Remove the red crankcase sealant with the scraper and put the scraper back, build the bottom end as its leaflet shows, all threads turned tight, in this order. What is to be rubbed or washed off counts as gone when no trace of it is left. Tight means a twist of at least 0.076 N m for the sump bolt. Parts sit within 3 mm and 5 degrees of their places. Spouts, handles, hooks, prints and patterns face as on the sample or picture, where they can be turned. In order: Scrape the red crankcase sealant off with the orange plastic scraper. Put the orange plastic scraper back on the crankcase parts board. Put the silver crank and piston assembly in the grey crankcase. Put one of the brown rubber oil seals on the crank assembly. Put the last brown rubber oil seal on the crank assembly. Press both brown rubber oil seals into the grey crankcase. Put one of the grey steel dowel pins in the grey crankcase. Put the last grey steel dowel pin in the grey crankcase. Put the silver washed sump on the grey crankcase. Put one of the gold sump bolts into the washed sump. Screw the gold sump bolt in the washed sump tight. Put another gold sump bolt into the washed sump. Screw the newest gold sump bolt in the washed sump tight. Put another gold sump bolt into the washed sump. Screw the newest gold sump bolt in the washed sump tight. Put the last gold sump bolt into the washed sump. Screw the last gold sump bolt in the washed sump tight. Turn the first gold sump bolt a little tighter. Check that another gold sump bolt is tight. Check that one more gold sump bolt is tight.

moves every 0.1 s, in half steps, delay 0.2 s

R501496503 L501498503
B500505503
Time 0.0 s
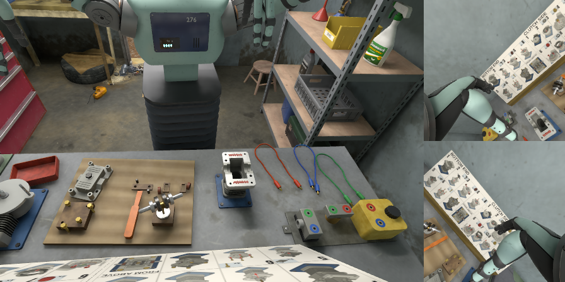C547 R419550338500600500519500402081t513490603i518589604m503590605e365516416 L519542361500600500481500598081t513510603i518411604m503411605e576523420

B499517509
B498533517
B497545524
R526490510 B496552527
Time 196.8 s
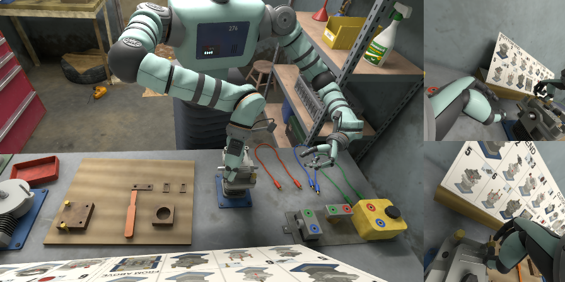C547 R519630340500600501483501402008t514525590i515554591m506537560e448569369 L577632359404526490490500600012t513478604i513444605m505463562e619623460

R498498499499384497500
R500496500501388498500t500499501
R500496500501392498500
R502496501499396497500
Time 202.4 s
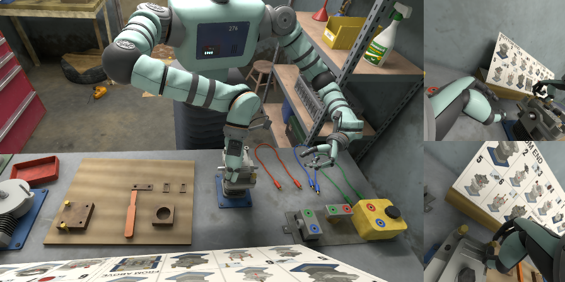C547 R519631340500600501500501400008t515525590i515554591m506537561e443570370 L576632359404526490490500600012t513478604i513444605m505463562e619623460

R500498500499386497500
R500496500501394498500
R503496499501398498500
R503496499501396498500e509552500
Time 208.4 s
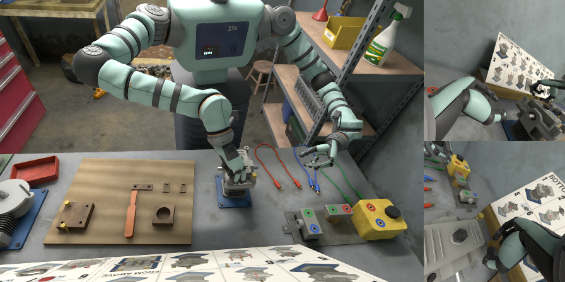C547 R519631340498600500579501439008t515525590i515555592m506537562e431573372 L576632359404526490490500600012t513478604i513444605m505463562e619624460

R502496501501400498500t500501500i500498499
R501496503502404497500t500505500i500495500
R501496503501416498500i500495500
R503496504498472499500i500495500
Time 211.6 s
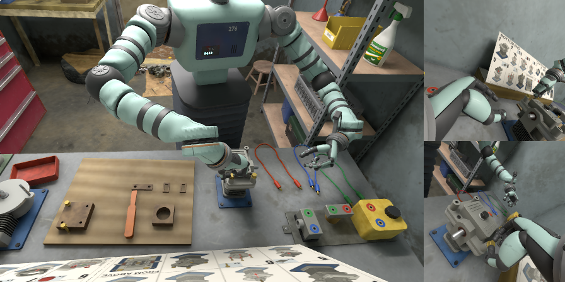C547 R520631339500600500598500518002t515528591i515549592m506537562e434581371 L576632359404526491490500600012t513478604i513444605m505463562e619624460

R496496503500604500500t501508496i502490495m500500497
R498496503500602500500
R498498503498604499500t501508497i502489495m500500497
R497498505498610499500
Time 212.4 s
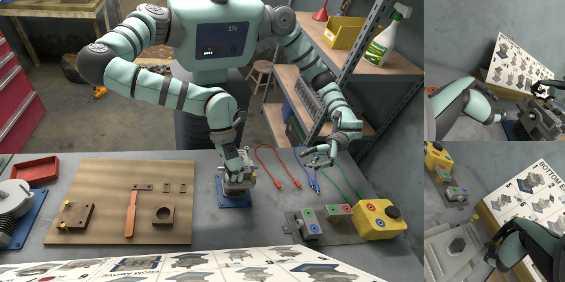C547 R519631340501600501506501400002t515529590i515549592m506537556e444568370 L576632359404526490490500600012t513478604i513444605m505463562e619624460

R500496504498574503500t500499500i500501500
R501496503499538502500t500498500i500502500
R499498502499512502500t500498500i500503500m500500501
Rt500497500
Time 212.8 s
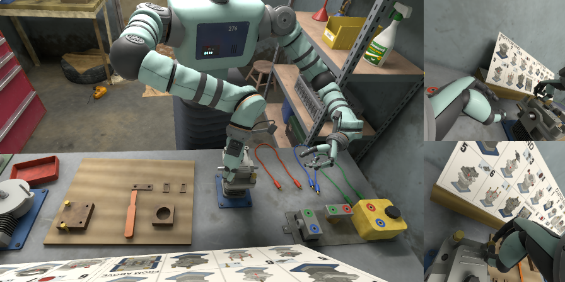C547 R519631340500600500453500412003t515528590i515551592m506537557e459563370 L576632359404526490490500600012t513478604i513444605m505463562e619624460

Ri499503500
R497496501500496500500m500500502
R497496501500468500500i500502499m500500503
R497496501501434498500m500500503
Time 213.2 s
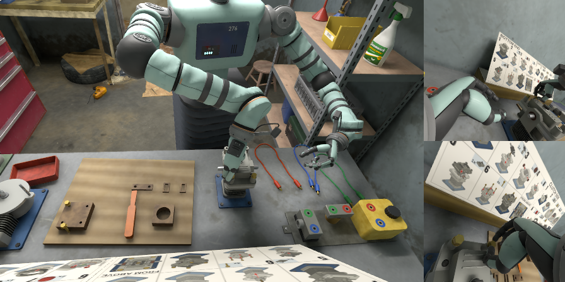C547 R519631340500600500453500411008t515525590i515554592m506537558e460563370 L576632359404526490490500600012t513478604i513444605m505463562e619624460

R496498500501408498500m499500503
R496498500500392500500t500500501
R497498501500384500500
R499498502501382498500m500500501
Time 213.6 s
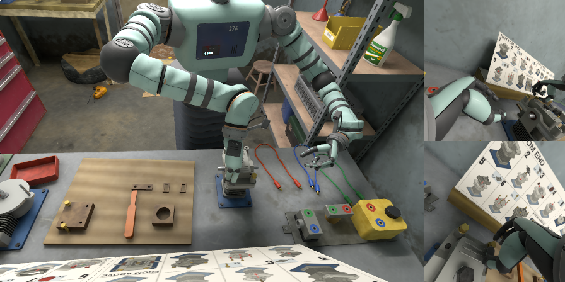C547 R519631340500600501505501400008t515525590i515555592m505537561e443569370 L576632359404526490490500600012t513478604i513444605m505463562e619624460

R500496500501388498500
R500496500499394497500
R503496499500396496500
R501496498502398497500e509552500
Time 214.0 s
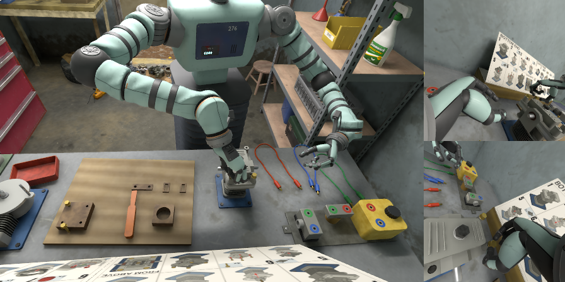C547 R519631340498600500579502439008t515525591i515555592m505536562e430573372 L576632359404526490490500600012t513478604i513444605m505463562e619624460

R502496501501402498500t500504500i500496500
R501498503501408498500i500495500
R501498503499440497500
R500496504498506499500t500502500i501495500
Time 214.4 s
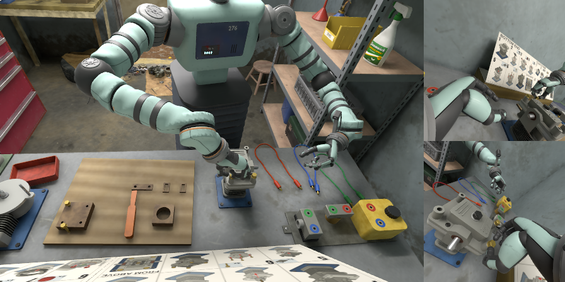C547 R520631339499600500600501509006t515526591i515553592m505536562e436582371 L576632359404526490490500600012t513478604i513444605m505463562e619623460

R498496503499564502500t500497500i501495500
R496496503500594500500t500498499i500499499
R495496504500604500500t501503497i501496497m500500499
R495498504500604500500t501507496i501493495m500500497
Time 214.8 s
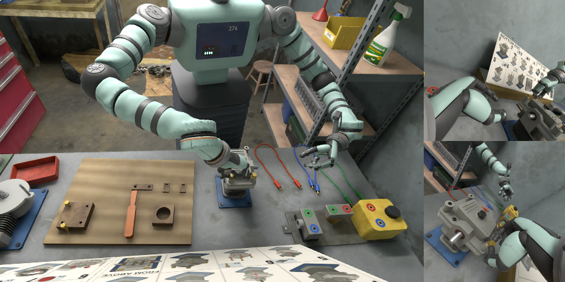C547 R520631339499600500599501484004t514526591i515549592m505536562e431578372 L576632359404526490490500600012t513478604i513444605m505463562e619623460

R496498503498604499500t501509496i502490494
R496498503498608499500t501507497m500500497
R498496503498614499500t500508497i502489494m500500497
R498496503498618499500
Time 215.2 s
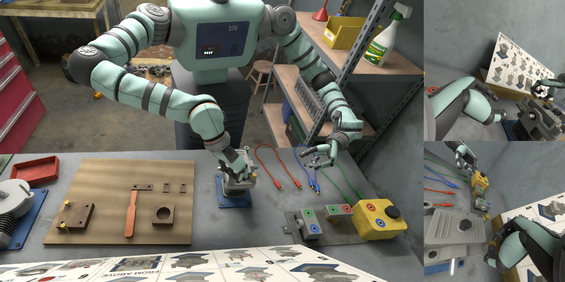C547 R519631339499600501566501425002t515528589i515550592m505537560e433571371 L576632359404526490490500600012t513478604i513444605m505463562e619623460

R500498504497616501500t500506498i501491496m500500498
R500498504498606503500t500503499i501496498m500500501
R500496504499588502500t500499500i500501500
R499498502497528501500i500502500
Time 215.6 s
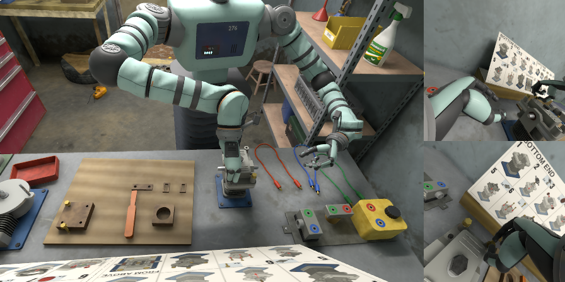C547 R519631340500600501476501403002t515529589i515549592m505537557e452567369 L576632359404526490490500600012t513478604i513444605m505463562e619623460

R497498501497460501500t500498500i500502500
R496498500500416500500t500497501i500502500
R496498500501392498500t500498500e408528506
R497496501501384498500i500502499m500500501
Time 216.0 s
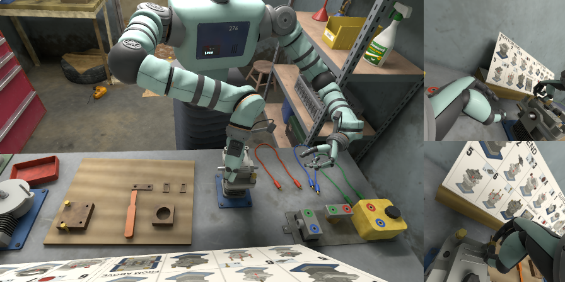C547 R519631340500600501492501400005t515527589i515552592m505537559e448569369 L576632359404526490490500600012t513478604i513444605m505463562e619623460

R499496502500382500500t500499500m500500502
R500498500498386499500t500499501m500500503
R501496498499394497500
R501496498502396497500
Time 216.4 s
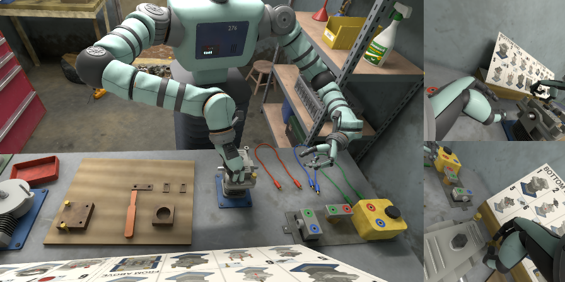C547 R519631340498600501564501423007t515526589i515553591m505536560e432573372 L576632359404526490490500600012t513478604i513444605m505463562e619623460

R503496499501396498500m500500501
R502496501501398498500t500504500i500496500
R503496504501406498500
R503496504500440496500i500496500
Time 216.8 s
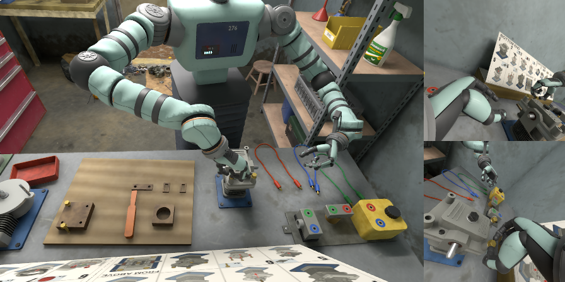C547 R519631339499600500600501500007t515526590i515553591m505536562e433579372 L576632359404526490490500600012t513478604i513444605m505463562e619623460

R501496503499508497500i500496500
R496498503499564502500t499497500i500496500
R495498504499590502500t499499500i500499500
R496498503500598500500t500503499i501496498m500500499
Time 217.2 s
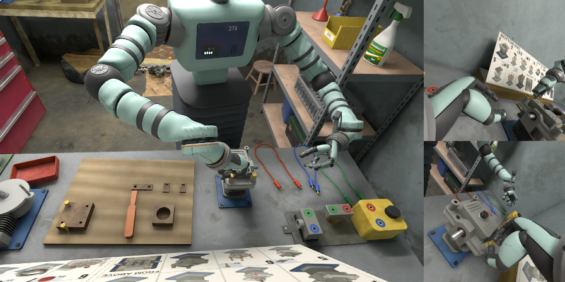C547 R520631339500600500600500503003t515527590i515549592m505536562e433580372 L576632359404526491490500600012t513478604i513444605m505463562e619623460

R496498503501600498500t501508497i502493496m500500497
R496498503500602500500t501509496i502491495
R496498503500608500500m500500497
R498496503498614499500t501509496i501489494m500500497
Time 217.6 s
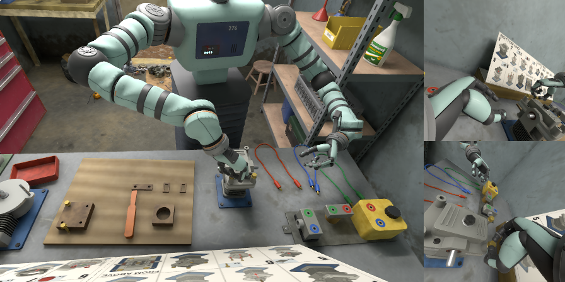C547 R519631339499600501581501441002t514528590i516550592m505536560e431571372 L576632359404526490490500600012t513478604i513444605m505463562e619623460

R500496504497618501500
R500496504496618503500t501508496i502491495m500500498
R500496504498606503500t500504498i501496498m501500500
R500496504499590502500t500499500i500501500m500500501e592468503
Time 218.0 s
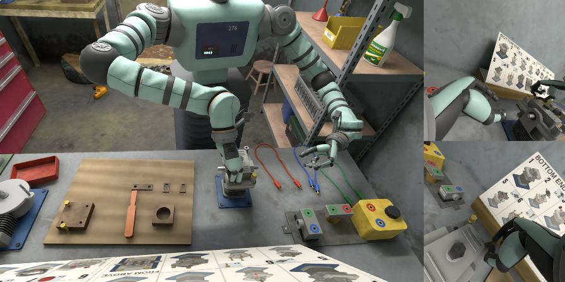C547 R519631340501600501508501400002t515529590i515549592m505536557e447567369 L576632359404526490490500600012t513478604i513444605m505463562e619623460

R501496503497560501500
R499496502499526502500t500498500i500502500
Rt500497500i500502500m500500501
Ri500503500
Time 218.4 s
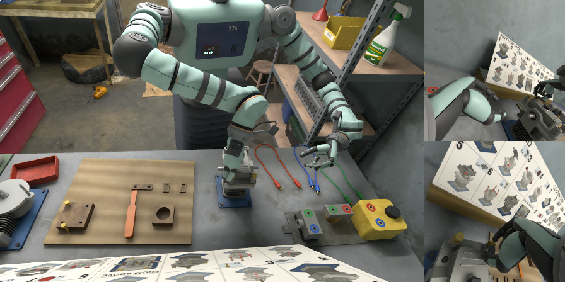C547 R519631340501600500453500411003t515527590i515550592m505536558e460562370 L576632359404526490490500600012t513478604i513444605m505463562e619623460

Ri500503500
R497496501500474500500m500500502
R497498501500440500500i499501500m500500503
R497498501500412500500t500500501m500500503
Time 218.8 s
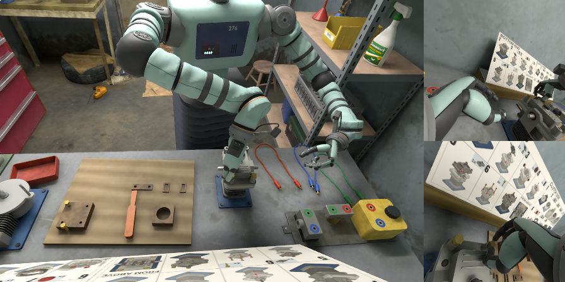C547 R519631340500600500460500409008t515525590i515554592m506536559e458563370 L576632359404526490490500600012t513478604i513444605m505463562e619623460

R497498501501394498500
R496498500499386497500m500500501
R497496501499382497500m500500501
R500496500501386498500
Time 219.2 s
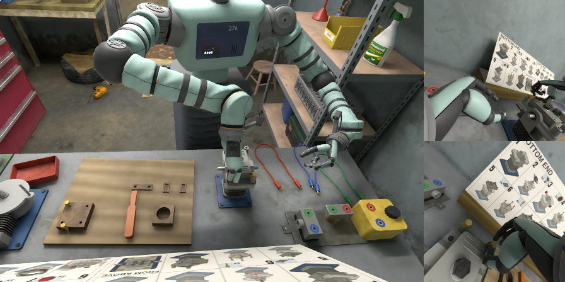C547 R519631340499600501522501403008t515525591i515554592m506536561e439570370 L576632359404526490490500600012t513478604i513444605m505463562e619623460

R501496498501394498500
R503496499499398497500
R503496499499398497500e504552500
R502496501501400498500t500503500i501496500
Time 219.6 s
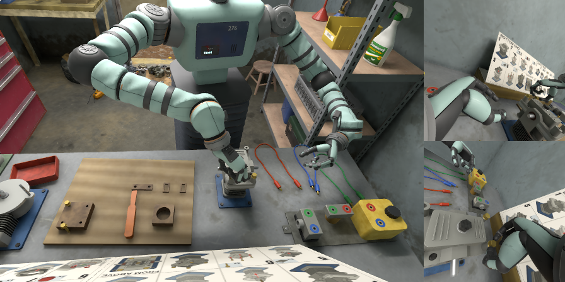C547 R519631339498600500592501460008t515525591i515554592m506536562e430573372 L576632359404526490490500600012t513478604i513444605m505463562e619623460

R501498503501406498500t500504500i501495500
R501496503499428497500t500504500i501495500
R500496504501492498500i500495500
R498496503500556500500t500499499i500498499
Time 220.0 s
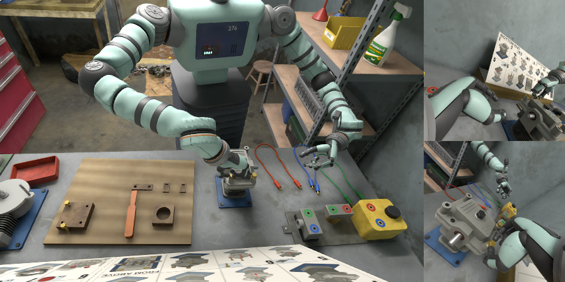C547 R520631339500600500597500526003t515528591i515550592m506536562e437583371 L576632359404526490490500600012t513478604i513444605m505463562e619623460

R495496502499590502500t501503497i501495497m500500498
R495498502500602500500t501507495i502492494m500500497
R496498503498604499500t501508496i502491494
R497496505498602499500t501508497i502489495m500500497
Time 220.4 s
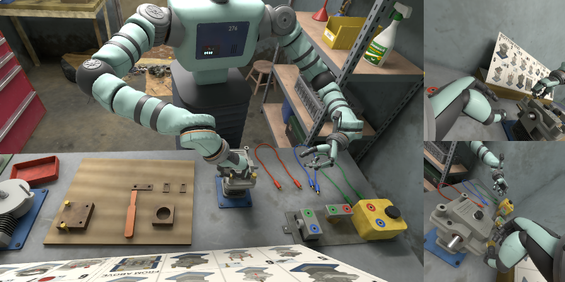C547 R520631339499600500598501478002t515528590i515550592m506536561e430576372 L576632359404526490490500600012t513478604i513444605m505463562e619623460

R497496505498606499500m500500497
R499496506498614499500i501489494
R500498504498616499500m500500497
R500498504499618502500
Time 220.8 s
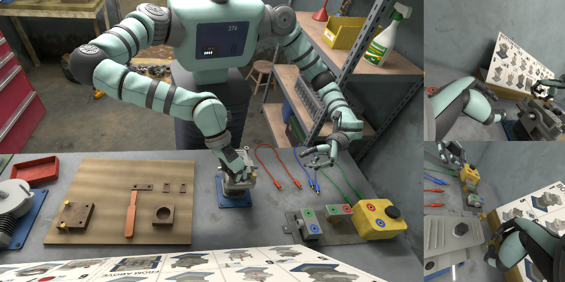C547 R519631339500600501542501409001t515529590i517549592m506536557e436570371 L576632359404526491490500600012t513478604i513444605m505463562e619623460

R500496504499608502500t500504498i501495497m500500499e601468495
R500496504497594501500t500501500i502500500m500500502
R501496503497542501500t500499500i502501500m500500502
R499496502499472502500t500498500i501502500
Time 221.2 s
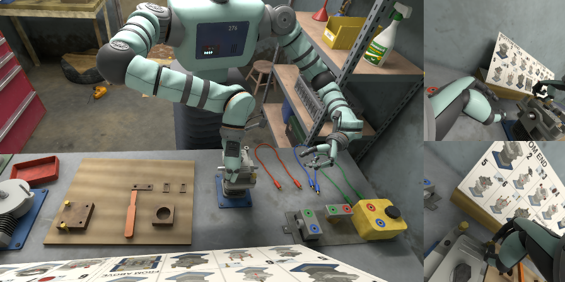C547 R519631340501600500464501407002t515528590i516549592m506536556e456564370 L576632359404526491490500600012t513478604i513444605m505463562e619623460

R497498501501422503500t500497500i500503500
R496498500500396500500t500496500i500503500
R496498500501386498500t500499500i501503500
R497498501500382500500t500499500i500503500m500500501
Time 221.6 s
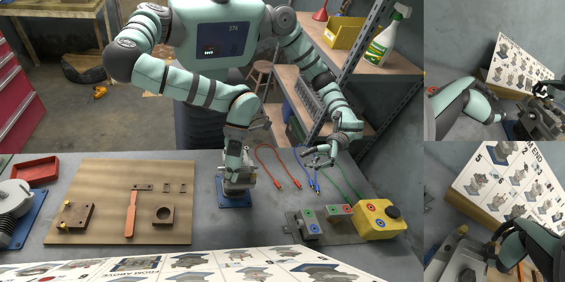C547 R519631340500600501509501400006t515526590i517552593m506536557e444569370 L576632359404526490490500600012t513478604i513444605m505463562e619623460

R500496500499384497500i499501499m500500503
R503496499499392497500m500500504
R501496498499398497500t500499501i498500500
R501496498501398498500i499500500m500500502e504546500
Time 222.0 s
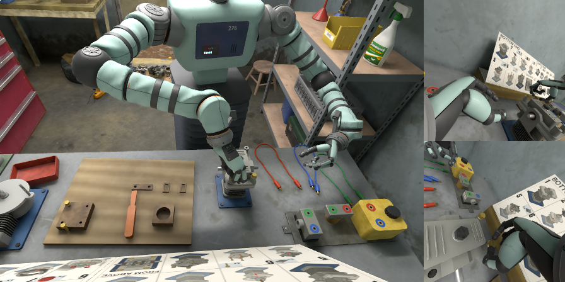C547 R519631340499600500581501442008t515525590i516554592m506536560e431573372 L576632359404526490490500600012t513478604i513444605m505463562e619623460

R503496499501400498500t500502501i499497500m500500502
R503498504501406498500t500505500i500495499
R503496504501424498500i500495500
R501496503501486498500i501495500
